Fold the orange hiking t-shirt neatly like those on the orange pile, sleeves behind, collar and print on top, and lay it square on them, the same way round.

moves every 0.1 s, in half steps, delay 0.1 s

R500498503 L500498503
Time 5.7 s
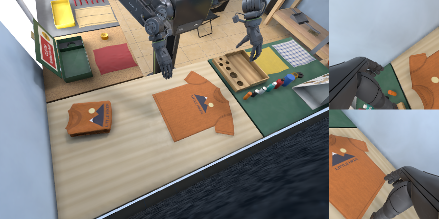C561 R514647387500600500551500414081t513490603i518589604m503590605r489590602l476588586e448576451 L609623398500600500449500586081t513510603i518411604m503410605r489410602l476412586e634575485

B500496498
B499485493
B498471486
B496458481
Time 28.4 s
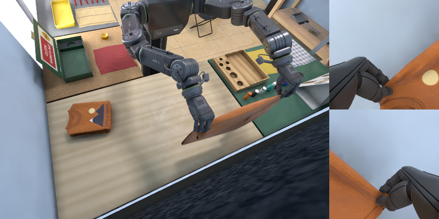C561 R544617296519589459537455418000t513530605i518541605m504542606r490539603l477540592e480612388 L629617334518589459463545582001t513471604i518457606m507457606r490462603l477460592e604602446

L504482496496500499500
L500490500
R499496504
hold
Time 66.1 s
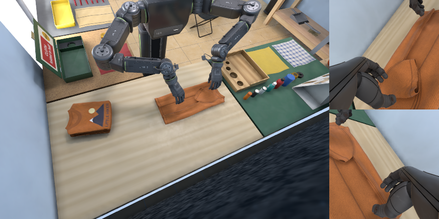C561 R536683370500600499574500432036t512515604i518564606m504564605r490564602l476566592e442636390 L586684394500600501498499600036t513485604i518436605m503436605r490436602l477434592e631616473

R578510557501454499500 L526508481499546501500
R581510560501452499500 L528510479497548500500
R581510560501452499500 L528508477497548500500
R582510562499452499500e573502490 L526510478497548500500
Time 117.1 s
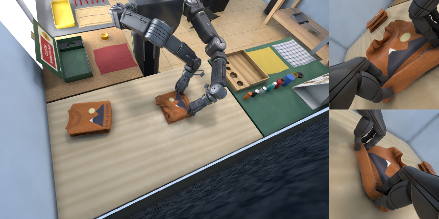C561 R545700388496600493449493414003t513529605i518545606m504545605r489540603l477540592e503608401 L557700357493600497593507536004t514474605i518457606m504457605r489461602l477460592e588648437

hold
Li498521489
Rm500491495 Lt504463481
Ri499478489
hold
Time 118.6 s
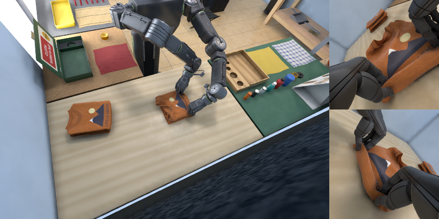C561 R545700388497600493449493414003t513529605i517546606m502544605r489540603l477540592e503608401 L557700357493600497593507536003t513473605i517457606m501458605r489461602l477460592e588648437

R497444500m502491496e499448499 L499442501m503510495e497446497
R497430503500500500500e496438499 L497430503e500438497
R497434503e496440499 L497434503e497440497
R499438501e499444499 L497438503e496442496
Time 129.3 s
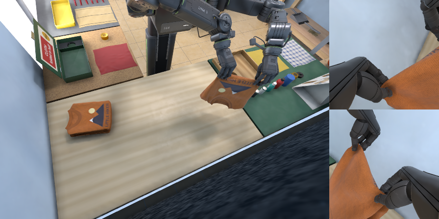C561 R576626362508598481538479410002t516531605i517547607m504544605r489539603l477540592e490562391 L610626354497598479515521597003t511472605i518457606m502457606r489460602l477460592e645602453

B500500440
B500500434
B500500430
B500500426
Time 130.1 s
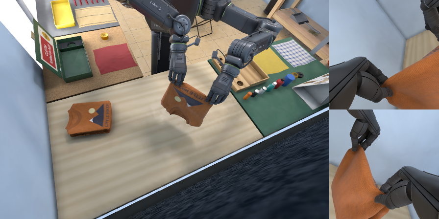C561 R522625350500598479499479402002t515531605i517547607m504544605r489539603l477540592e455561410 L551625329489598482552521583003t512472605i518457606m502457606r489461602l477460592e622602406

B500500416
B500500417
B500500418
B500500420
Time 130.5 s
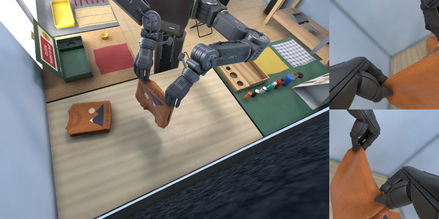C561 R488625354495598480475479405002t515531605i517547607m504544605r489539603l477540592e439561429 L511625326485598485571521568003t512472605i518457606m502457606r489461602l477460592e599602383

B500500423
B500500426
Rm500490495 B500500431
B500500436
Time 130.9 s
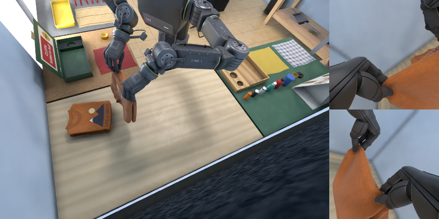C561 R459625364490598481454479414002t514531605i517547607m504545605r489540603l477540592e428561449 L474625332482598489584521549003t513472605i518456606m502457606r489461602l477460592e573602367

B500500442
B500500448
Rt504536480i498476489 B500500456
B500500463
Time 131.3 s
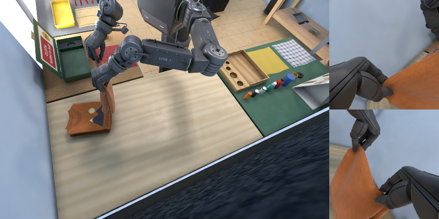C561 R439625377487598483439479423002t514531605i517547607m501544605r489540603l477540592e423561465 L448625343480598492592521534003t513472605i518456606m502457606r489461602l477460592e552602360

B500500470
B500500478
B500500487
B500500495
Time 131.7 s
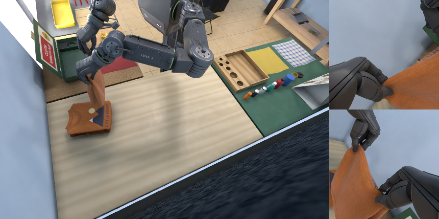C561 R429625385486598485432479429002t514531605i519546607m501544605r489540603l477540592e422561475 L435625350480598494595521525003t514472605i518456606m502457606r489461602l477460592e540602357

hold
hold
hold
hold
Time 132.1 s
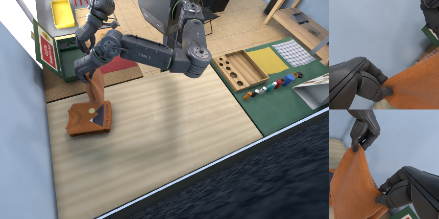C561 R428625386486598485432479430002t514531605i519546607m501544605r489540603l477540592e422561475 L434625351480598495595521524003t514472605i518456606m502457606r489461602l477460592e539602357

hold
hold
hold
hold
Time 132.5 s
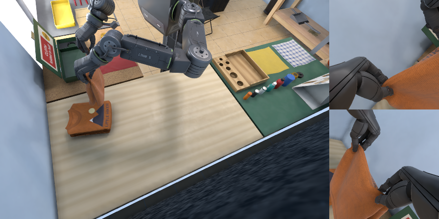C561 R428625386486598485432479430002t514531605i519546607m501544605r489540603l477540592e422561475 L434625351480598495595521524003t514472605i518456606m502457606r489461602l477460592e539602357

hold
hold
hold
hold
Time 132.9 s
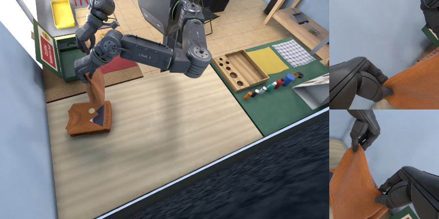C561 R428625386486598485432479430002t514531605i519546607m501544605r489540603l477540592e422561475 L434625351480598495595521524003t514472605i518456606m502457606r489461602l477460592e539602357

hold
hold
hold
R499498501 L499498501
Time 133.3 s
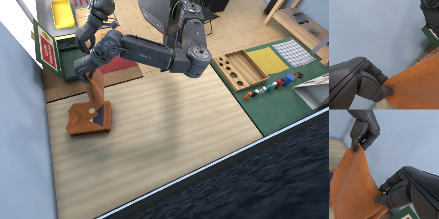C561 R428625386486598485432479430002t514531605i519546607m501544605r489540603l477540592e422561475 L434625351480598495595521524003t514472605i518456606m502457606r489461602l477460592e539602357

R493498493499500501500 L488498492
R485500481497500503500 L478500479500502503500
R475500471 L471500470499500504500
R468500464496500504500 L467500463499500507500
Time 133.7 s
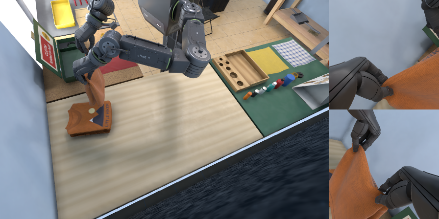C561 R427625384485598484432478430002t514531605i519546607m501544605r489540603l477540592e422562475 L432625349479598495595521524003t514472605i518456606m502457606r489461602l477460592e537602357

R464500460494500506500 L464498460497498509500
R462500459494500506500e488540475 L462500459497498509500
R461500457493500507500 L459500456497496509500
R456502456493500507500 L458502454497496509500
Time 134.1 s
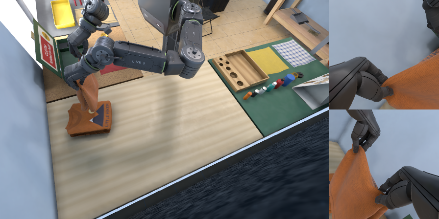C561 R421626377482597482433475430002t514531605i519546607m501544605r489540603l477540592e421566471 L426625342475597494594525524003t514472605i518456606m502457606r489461602l477460592e532603357

R455502454492500506500 L455502454496496510500
R455502454492500506500 L455502454496496510500
R454502456490500507500 L455502454496494510500
R454502459492500509500 L455502457496494510500
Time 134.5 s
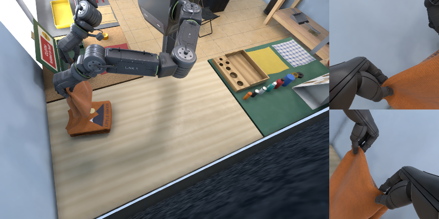C561 R414626369479596479434471431002t514531605i519546607m501544606r489540603l477540592e420572467 L419626334471595492592530526003t514472605i518456606m502457606r489461602l477460592e525605358

R452504460490500510500e509532473 L452504460495494511500
R451504462489500509500 L451506462495494511500e441506518
R451508462489500509500e505544472 L451508462493492513500
R450508463489500509500e499554472 L450510463495490514500
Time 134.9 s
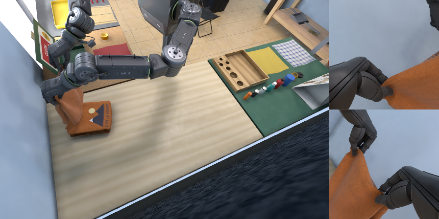C561 R405627361475593475435464433002t514531605i519547607m501545606r489540603l477540592e421577462 L410627326466593490589536528003t514471605i518456606m502457606r489461602l477460592e516606361

R451512464490500510500e502558472 L452512466493490513500
R454514470490500510500e501558476 L454514470495490511500
R461516477490500510500e500554480 L463514478496492510500
R468516484490500507500e498548487 L470516485496494510500
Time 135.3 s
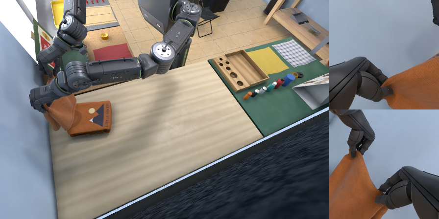C561 R397629354470591470437458435002t514531605i519547607m501545606r489540603l477540592e422585458 L402629319460590485585543531003t514471605i518456606m502457606r489461602l477460592e506608365

R477518492e497542492 L480518492496496507500
R484520496494500503500e497538494 L486522498497498506500
R489524500496500504500e497534494 L492524500
R490526502e497534494 L492526503497498503500
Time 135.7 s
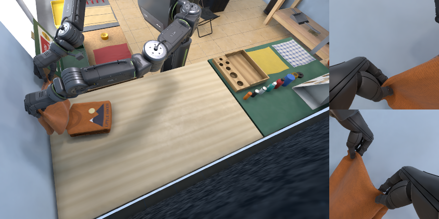C561 R392632351468588466439453436002t514531605i519547607m501545606r489540603l477540592e421592457 L397633316456588483582547532003t513471605i518456606m502457606r489461602l477460592e499610369

R492528503497502503500 L494528503497498503500
R493532504497502503500 L494530506
R494532503 L497530506499500504500
R497532503 L500530506
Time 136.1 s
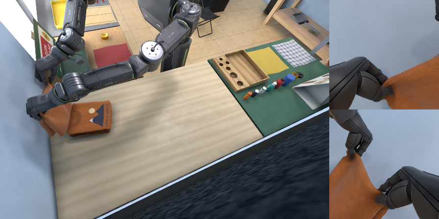C561 R390637351466587465439451437002t514531605i519547607m501545606r489540603l477540592e420597457 L395638315455587482581549533003t513471605i518456606m502457606r489461602l477460592e497612371

R497528503497500500500e500534497 L500530506
R499528504e499534499 L500526506499500501500
R499526504e500534497 L502526507
R499524504 L503522506
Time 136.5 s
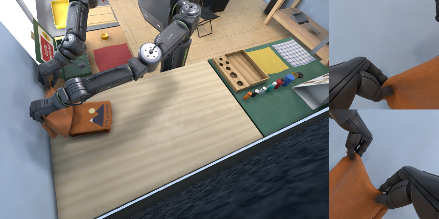C561 R390643351465587464439450438002t514531605i519547607m501545606r489540603l477540592e420601456 L394643315454587482580550532003t513471605i518456606m502457606r489461602l477460592e495615372

L504514507
hold
hold
hold
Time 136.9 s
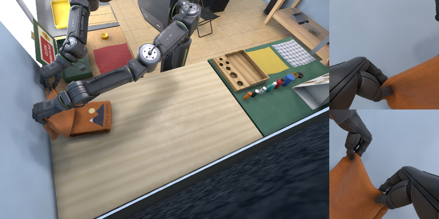C561 R389646351465587464439450438002t514531605i519547607m501545606r489540603l477540592e420604456 L394646315453587482580550532003t513471605i518456606m502457606r489461602l477460592e494617373

hold
hold
hold
R502498507
hold
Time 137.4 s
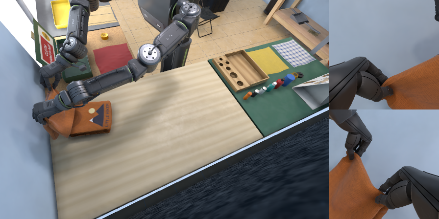C561 R389646351465587464439450438002t514531605i519547607m501545606r489540603l477540592e420604456 L394646315454587481580550532003t513471605i518456606m502457606r489461602l477460592e495617373

hold
hold
hold
hold
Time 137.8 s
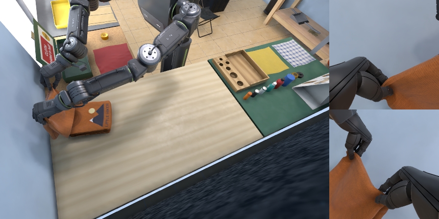C561 R390646351465587464439450438002t514531605i519547607m501545606r489540603l477540592e419604457 L394646315454587482580550532003t513471605i518456606m502457606r489461602l477460592e495617373

R492500503496500504500 L497498506497498506500
R484502502493500510500 L490500507496496510500
R480506500490500510500 L487504507495496511500
R484506502490500510500 L487506507495496511500
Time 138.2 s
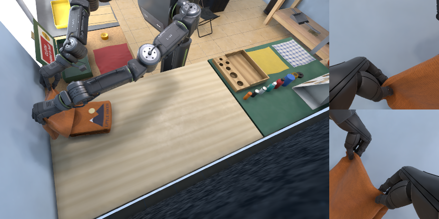C561 R388646351464585463440448439002t514531605i519547607m501545606r489540603l477540592e419605457 L393646315452585480579552532003t513471605i518456606m502456606r489461602l477460592e494617374

R489506503492500509500 L493504504495496511500
R493506504493500507500 L497504506
R499506504 L504504504497498506500
R506506506 L510504507
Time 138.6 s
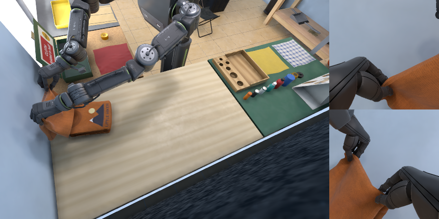C561 R386648351459582459443442441002t514531605i519547607m501545606r489540603l477540592e419607457 L391648315447582477575558532003t513471605i518456606m502456606r489461602l477460592e492619376

R519506507500500500500 L521504509500500500500
R528506508501500499500 L533504512
R538506509503500497500 L541504515501502496500
R543506510504500496500 L546506516501504496500
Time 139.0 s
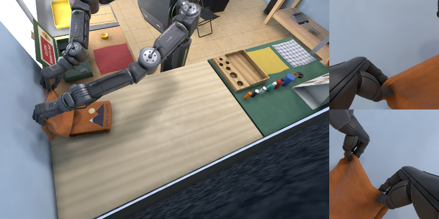C561 R388649351459581458444442442002t514531605i519547607m501545606r489540603l477540592e419608457 L393649315447581477575558532003t513471605i518456606m502456606r489461602l477460592e497621372

R541506512504500496500 L546506516503504494500e557496466
R538506512504500496500e504494496 L544508514503504494500e553496473
R538508512504500496500e504492496 L541508515
R540508510 L541508515501504496500
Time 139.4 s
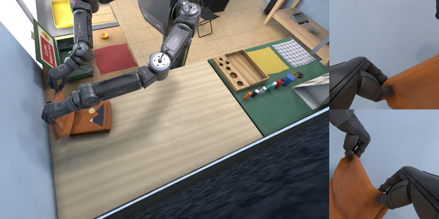C561 R394650352461583460442444440002t514531605i519547607m501545606r489540603l477540592e418607458 L400650317448583478577556532003t513471605i518456606m502456606r489461602l477460592e507621366

R540510510503500497500 L541508515501506496500
R537510510503500497500 L540510513501506496500
R534512510503500497500 L538512512
R534514510 L537514513503504497500
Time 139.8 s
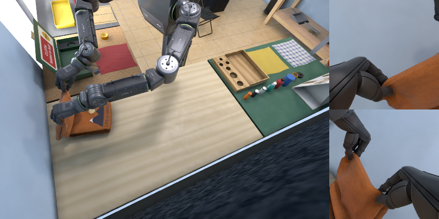C561 R401652354462584462441446439002t514531605i519547607m501545606r489540603l477540592e419606457 L406652318450584481579554530003t513471605i518456606m502456606r489461602l477460592e515621363

R534516510501500499500 L536514512501504499500
R534516510501500499500 L534514513501504499500
R533518509 L533516512500504497500
R531518508501500499500 L531518511500504497500
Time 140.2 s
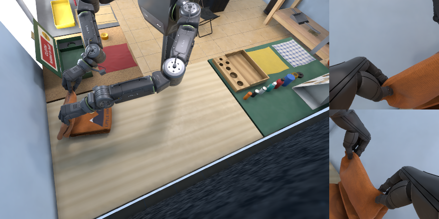C561 R407655355463585463441448439002t514531605i519547607m501545606r489540603l477540592e419608457 L412655319451585482580553529003t513471605i518456606m502456606r489461602l477460592e522622361

R530520509e506522497 L530518512501504499500
R527520509501500499500e504528498 L530518509501504499500
R527520509501500499500e504532498 L529520511501504499500
R526520508e504532501 L529520511500504497500
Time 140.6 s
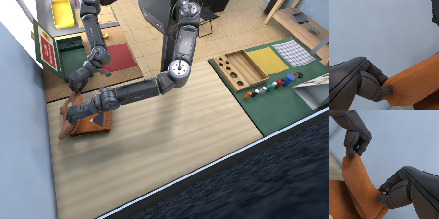C561 R412659356464586463440449438002t514531605i519547607m501545606r489540603l477540592e420611456 L417658320451586484581552527003t513471605i518456606m502456606r489461602l477460592e527623360

R526518508501500499500e506530500 L526520511500504497500
R523518508e506528500 L524516509
R516512507 L517512508
R509506505 L510506507500502500500
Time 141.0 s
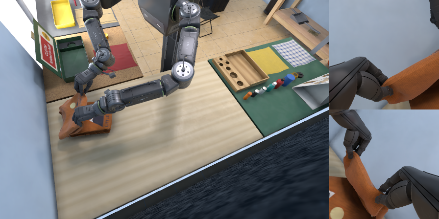C561 R416662357465586464440450438002t514531605i519547607m501545606r489540603l477540592e420615456 L422662321452586485583550525003t514471605i518456606m502456606r489461602l477460592e531624360

hold
hold
L500496506
hold
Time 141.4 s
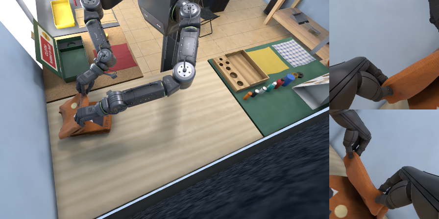C561 R417663357465586464440450438002t514531605i519547607m501545606r489540603l477540592e420617456 L423663321452586486583550525003t514471605i518456606m502456606r489461602l477460592e532625359

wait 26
R509504503 L506504506
R516510504499502499500e510524496 L510510507501502499500
R523516505500502497500e511530497 L519516507
R526520505e513536498 L523518508500504497500
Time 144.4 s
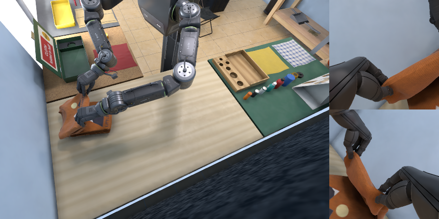C561 R418664357465586464440450438002t514531605i519547607m501545606r489540603l477540592e421617456 L423664321452587486583550525003t514471605i518456606m502456606r489461602l477460592e532625359

R527524506e514536497 L527522509
R530528506e516546501 L529526511500504497500
R530530506501500499500e518550501 L531528508
R530530506e521554501 L531528508501504499500
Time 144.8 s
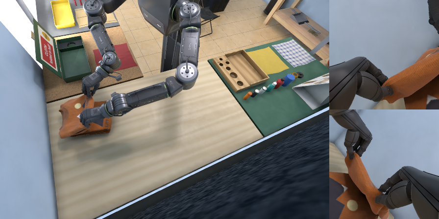C561 R423668357466587465439451438002t514531605i519547607m501545606r489540603l477540592e423624456 L427668322453587487584549523003t514471605i518456606m502456606r489461602l477460592e536626359

R533532506501500499500e523554505 L533530509501504499500
R533532506e526552502 L533532509500504497500
R533532506501500499500e525542499 L531532508
R530532506 L528530508500502497500
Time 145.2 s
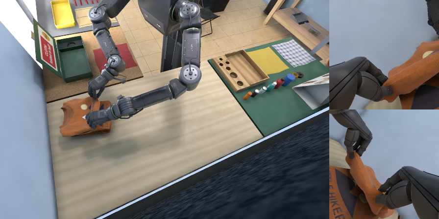C561 R428674358466588466438452438002t514531605i519547607m501545606r489540603l477540592e426633457 L433673323454588489585548522003t514471605i518456606m502456606r489461602l477460592e540629360

R527528506 L527528506
R524524506501500499500e520524500 L524524509
R521520507e518524501 L521520509500500497500
R519518507e518524501 L517516508
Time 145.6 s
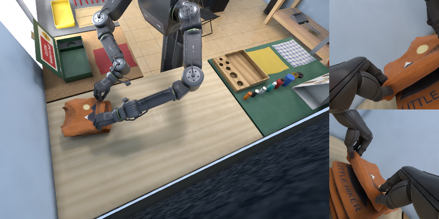C561 R433679358467588467438453437002t514531605i519547607m501545606r489540603l477540592e430637456 L438679323454588489586547521003t514471605i518456606m502456606r489461602l477460592e543632361

R514514505500500497500e514520502 L516512507
R511512505 L514510505501500499500
R511508505 L511508505
R510506504 L509506505
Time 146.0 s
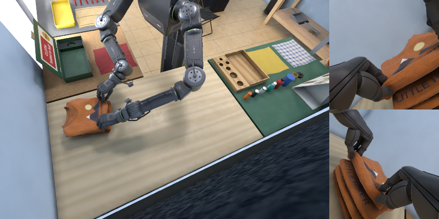C561 R435682359468589467438454437002t514531605i519547607m501545606r489540603l477540592e432641457 L440682324455589489586546521003t514471605i518456606m502456606r489461602l477460592e545632361

hold
hold
R502500504
hold
hold
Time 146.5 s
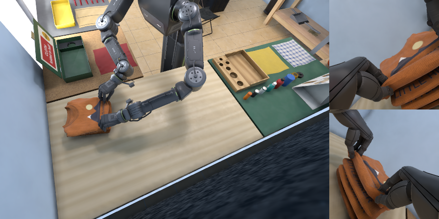C561 R436683359468589467438454437002t514531605i519547607m501545606r489540603l477540592e433642457 L441683324456589490586546521003t514471605i518456606m502456606r489461602l477460592e546633362

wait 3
L500496506
hold
hold
L499498504
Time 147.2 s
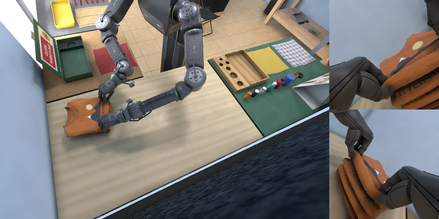C561 R436683359468589467438454437002t514531605i519547607m501545606r489540603l477540592e433642457 L441683324456589489586546521003t514471605i518456606m502456606r489461602l477460592e546633362

hold
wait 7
R500498503503500500500t503534482i497478490m503491495r501500499l500501500 L502498504499500499500t503466483i498521490m502510495r500499500l500499500
Rt501519492i498490496m502499498r500507500l498508501 L503500503t501480492i499508497m501500498r500492501l498491501
Rt499496498i499508499m501511499r499520501l498518501 Lt499502499i500490500m501487500r500481501l498481501
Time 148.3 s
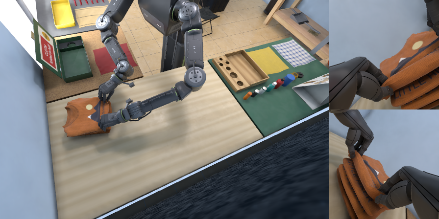C561 R436683359468589468438455436002t514531605i518547607m502545606r489540603l477541592e433642457 L441683324456589489587545521003t514471605i518455606m501456606r489461602l477460592e546633362

Rt498484500i500516499m501515500r500524501l500522500 Lt499514500i500483500m502485500r500478500l499478500
Rt498481500i500517498m501513500r501516500 Lt499517500i500483499m502487499r501486500l501486499
Rt499485500m501511500r501507498 Li500487498m501489499r501492499l501493499
Rt500495500i500504500m500505500l501504499 Lt500505500i500495499m501494500r500496500l502495499
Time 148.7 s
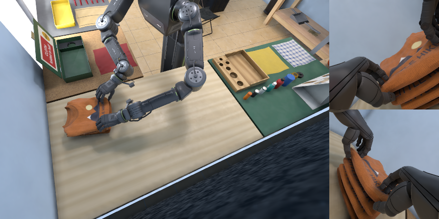C561 R437683359468589468438455436032t512517605i518563605m503560605r489563603l476563592e433641457 L442683324456589489587545521031t513483605i517439606m503441605r489439603l475438592e546633362

Rr500501499 Lm500497500
R503498503501498499500t500501500i500498500 L502496504500500497500t500499500
R506496503503498497500i500499500 L506494506501500496500i500501500
R510494504506500494500 L510492507501500493500
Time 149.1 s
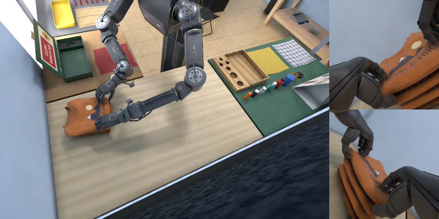C561 R437683359469590469438456436037t513515605i518564605m503564605r489564602l477565591e433641457 L442683324457590489587544521037t512486605i517436605m503436605r489436603l477434592e546632361

R514492505507500493500 L513490507503500491500
R520490505507500493500 L517490508503500489500
R523488505508500491500 L521488507503500489500
R524488506510500490500 L524486509502500486500
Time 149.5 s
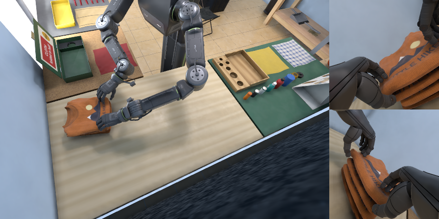C561 R439682360472592472436461434036t513515604i518564606m503564605r489564602l477565591e433641456 L444682325462592491589540522036t513485605i517436605m503436605r489436603l477434592e547629361

R526486508511500488500 L527484509504500484500
R526484508511500488500e504482487 L527482509502500483500
R526480508512500487500e501474484 L526478508504498482500e508470494
R521472509514500486500e497462480 L524472504505496480500
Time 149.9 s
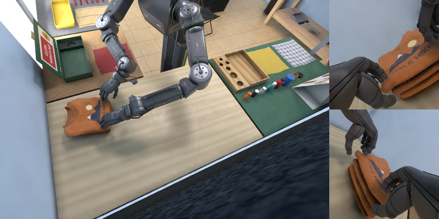C561 R444680361478595478434469432036t513515604i518564606m503564605r489564602l477565591e434640455 L449680326470595492592531522036t513485605i517436605m503436605r489436603l477434592e550625360

R519464512517500485500e491452483 L520464500507494479500
R512454514518500484500e484436482 L514454497506492476500
R507446515521500481500e481422482 L510444493506490473500
R500438514522500480500e480414486 L505438489508488472500
